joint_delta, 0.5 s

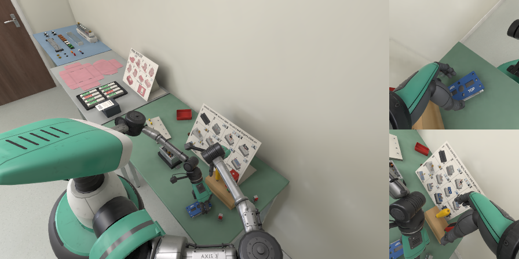R joints 102 48 -97 119 -111 61 -131, 455 -58 274, 0 0 -100, 88 48 0, 96, tips 15 -12 123, 21 106 124, 4 106 125, -13 107 122, -28 104 102. L joints 74 25 -103 95 95 -40 -39, 355 -73 45, 0 1 -100, 17 99 1, 71, tips 15 -4 124, 23 -90 125, 6 -90 125, -10 -40 66, -21 -39 60. Torso joints 370. Base. Camera 26 -442 1036, 45 55 -70, 77 -64 -1

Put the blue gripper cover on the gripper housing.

R500501500500500499499500t500500500i500500500r500500500 L493497486490504515483499t500500500i500500500m500500500r500500500l500500500 B500500500
